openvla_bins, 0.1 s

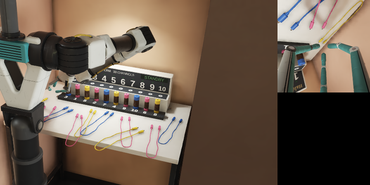R -472 -21 1680, -60 41 69, -71 -68 -20, 27, tips 0 -20 199, 17 10 199, -17 10 199. Base. Camera 864, 8 -90 -43

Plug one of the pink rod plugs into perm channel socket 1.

123 132 140 128 140 116 39 128 128 128 128 128 128 128 128 128 128 128 128
